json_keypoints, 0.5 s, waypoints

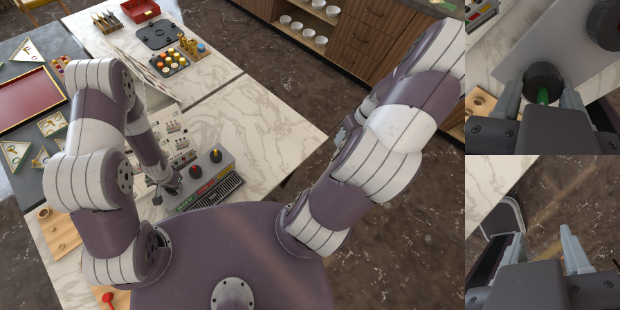R 330 -456 1070, -1 0 -100, 1 -100 0, 48. L 298 175 931, -1 0 -100, -36 -93 0, 50. Base. Camera 4 -9 1700, 46 -7 -88, -15 -99 0
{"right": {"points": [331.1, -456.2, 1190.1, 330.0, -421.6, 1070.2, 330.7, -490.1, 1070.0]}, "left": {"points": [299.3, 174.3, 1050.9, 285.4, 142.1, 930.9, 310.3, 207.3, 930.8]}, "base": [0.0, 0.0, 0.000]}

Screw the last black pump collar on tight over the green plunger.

{"right": {"points": [331.8, -456.4, 1189.7, 330.8, -421.8, 1069.8, 331.4, -490.3, 1069.6]}, "left": {"points": [300.7, 173.7, 1049.8, 266.8, 172.4, 930.2, 331.7, 174.6, 929.4]}}
